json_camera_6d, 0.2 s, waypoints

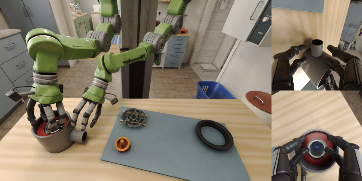R -303 114 418, -20 94 29, -90 -29 33, 53, tips 18 -34 147, 18 34 147, -18 29 146, -18 -29 146. L -198 127 471, -36 93 -9, -7 -12 -99, 52, tips 19 34 146, 18 -35 146, -18 -35 146, -18 34 146. Base. Camera 468, 3 -79 -61
{"right": {"position": [-0.303, 0.114, 0.418], "rotation": [-0.392, 0.192, -0.900, -0.898, -0.290, 0.329], "gripper": 0.053, "thumb": [0.018, -0.034, 0.147], "index": [0.018, 0.034, 0.147], "middle": [-0.018, 0.029, 0.146], "ring": [-0.018, -0.029, 0.146]}, "left": {"position": [-0.198, 0.127, 0.471], "rotation": [0.931, 0.350, -0.107, -0.069, -0.120, -0.990], "gripper": 0.052, "thumb": [0.019, 0.034, 0.146], "index": [0.018, -0.035, 0.146], "middle": [-0.018, -0.035, 0.146], "ring": [-0.018, 0.034, 0.146]}, "base": [0.000, 0.000, 0.000]}

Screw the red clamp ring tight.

{"right": {"position": [-0.306, 0.115, 0.420], "rotation": [-0.595, 0.105, -0.797, -0.752, -0.423, 0.506], "gripper": 0.053, "thumb": [0.018, -0.035, 0.147], "index": [0.018, 0.034, 0.147], "middle": [-0.018, 0.076, 0.141], "ring": [-0.018, -0.075, 0.141]}, "left": {"position": [-0.209, 0.154, 0.468], "rotation": [0.931, 0.351, -0.104, -0.063, -0.125, -0.990], "gripper": 0.051, "thumb": [0.019, 0.033, 0.146], "index": [0.018, -0.034, 0.146], "middle": [-0.018, -0.033, 0.146], "ring": [-0.018, 0.033, 0.146]}, "base": [0.000, 0.000, 0.000]}
